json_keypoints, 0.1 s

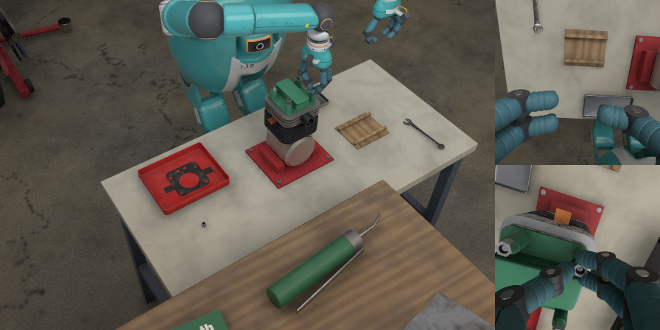R 434 -9 299, 0 0 -100, 95 32 0, 0, tips 0 -10 145, 12 6 146, -12 8 146. L 423 248 351, 1 0 -100, -1 -100 0, 32, tips 0 25 129, 12 -24 130, -12 -24 130. Base. Camera 1367 -857 1374, -55 37 -75, 56 83 -1
{"right": {"points": [434.6, -8.9, 419.0, 424.7, -12.1, 299.0, 443.9, -5.5, 299.0], "thumb": [0.0, -10.4, 145.2], "index": [11.5, 6.4, 145.7], "middle": [-11.5, 7.6, 146.5]}, "left": {"points": [421.8, 247.9, 470.9, 422.5, 221.8, 350.9, 423.1, 273.8, 350.9], "thumb": [0.0, 25.4, 129.3], "index": [11.5, -23.7, 130.2], "middle": [-11.5, -23.8, 130.5]}, "base": [0.0, 0.0, 0.000]}

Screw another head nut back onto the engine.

{"right": {"points": [433.9, -7.6, 419.1, 423.8, -5.7, 299.1, 443.5, -9.2, 299.1], "thumb": [0.0, 2.3, 139.3], "index": [11.5, 0.0, 142.9], "middle": [-11.5, -1.9, 141.6]}, "left": {"points": [421.7, 248.3, 470.8, 422.4, 222.2, 350.8, 423.0, 274.0, 350.7], "thumb": [0.0, 25.5, 129.5], "index": [11.5, -24.2, 129.9], "middle": [-11.5, -23.9, 130.4]}, "base": [0.0, 0.1, 0.000]}
